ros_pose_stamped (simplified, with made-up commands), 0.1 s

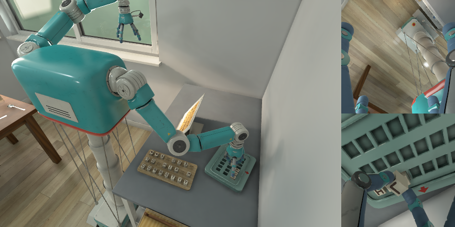R 166 -746 85, -3 -11 -99, 8 -99 11, 20, tips 0 -16 123, 92 0 111, 0 17 124, -92 0 111. L 418 -16 567, 0 0 -100, 0 -100 0, 126, tips 0 73 123, 73 0 123, 0 -73 123, -73 0 123. Base. Camera -476 -656 894, 70 30 -65, 39 -92 0
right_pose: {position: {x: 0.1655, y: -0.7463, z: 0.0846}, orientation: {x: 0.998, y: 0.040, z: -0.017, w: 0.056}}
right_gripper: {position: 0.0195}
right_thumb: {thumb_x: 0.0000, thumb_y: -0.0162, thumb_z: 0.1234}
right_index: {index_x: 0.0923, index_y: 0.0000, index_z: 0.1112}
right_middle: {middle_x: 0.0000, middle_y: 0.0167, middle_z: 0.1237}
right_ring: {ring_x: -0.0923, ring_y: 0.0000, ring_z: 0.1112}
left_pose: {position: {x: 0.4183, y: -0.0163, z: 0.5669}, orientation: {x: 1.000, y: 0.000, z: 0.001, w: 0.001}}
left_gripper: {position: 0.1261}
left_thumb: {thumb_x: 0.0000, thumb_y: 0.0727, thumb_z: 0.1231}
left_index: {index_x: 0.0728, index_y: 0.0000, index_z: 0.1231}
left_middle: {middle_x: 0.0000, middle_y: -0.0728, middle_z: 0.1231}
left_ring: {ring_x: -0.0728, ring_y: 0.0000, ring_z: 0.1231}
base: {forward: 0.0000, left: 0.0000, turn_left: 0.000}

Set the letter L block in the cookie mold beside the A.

right_pose: {position: {x: 0.1781, y: -0.7708, z: 0.0830}, orientation: {x: 0.997, y: -0.043, z: -0.016, w: 0.063}}
right_gripper: {position: 0.0050}
right_thumb: {thumb_x: 0.0000, thumb_y: -0.0143, thumb_z: 0.1227}
right_middle: {middle_x: 0.0000, middle_y: 0.0140, middle_z: 0.1228}
right_ring: {ring_x: -0.0928, ring_y: 0.0000, ring_z: 0.1112}
left_pose: {position: {x: 0.4183, y: -0.0162, z: 0.5668}, orientation: {x: 1.000, y: 0.000, z: 0.001, w: 0.001}}
base: {forward: 0.0001, left: 0.0000, turn_left: 0.000}
